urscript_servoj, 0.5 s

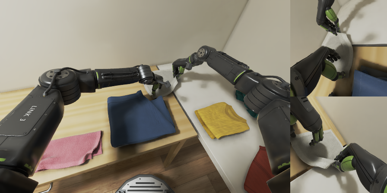R joints 78 29 -80 49 100 -50 -35, 685 -190 873, 8 3 -100, 70 71 7, 0, tips 16 36 125, 22 50 126, 2 49 126, -13 47 122, -28 49 109. L joints 83 9 -101 71 59 -44 47, 594 -69 835, 4 -3 -100, -85 52 -5, 49, tips 15 -15 125, 21 -78 125, 4 -79 125, -13 -79 122, -28 -80 110. Torso joints 380. Base. Head 0 49. Camera 103 -1 1345, 66 0 -75, 0 -100 0
servoj([1.3684, 0.5084, -1.3929, 0.8538, 1.7415, -0.8673, -0.6104]) # right
rq_move(255) # right
set_thumb([0.016, 0.036, 0.125]) # right
set_index([0.022, 0.050, 0.126]) # right
set_middle([0.002, 0.049, 0.126]) # right
set_ring([-0.013, 0.047, 0.122]) # right
set_little([-0.028, 0.049, 0.109]) # right
servoj([1.4560, 0.1511, -1.7695, 1.2323, 1.0311, -0.7756, 0.8162]) # left
rq_move(126) # left
set_thumb([0.015, -0.015, 0.125]) # left
set_index([0.021, -0.078, 0.125]) # left
set_middle([0.004, -0.079, 0.125]) # left
set_ring([-0.013, -0.079, 0.122]) # left
set_little([-0.028, -0.080, 0.110]) # left
set_torso([0.380])
set_base([0.000, 0.000, 0.0000])
set_head([0.0014, 0.8516])

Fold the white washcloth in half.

set_thumb([0.020, 0.076, 0.105]) # right
set_index([0.018, 0.029, 0.115]) # right
set_middle([0.005, 0.039, 0.120]) # right
set_little([-0.027, 0.049, 0.109]) # right
servoj([1.4487, 0.1552, -1.7725, 1.2465, 1.0077, -0.7809, 0.8426]) # left
set_little([-0.028, -0.081, 0.110]) # left
set_base([0.000, 0.000, -0.0001])
set_head([-0.0004, 0.8516])
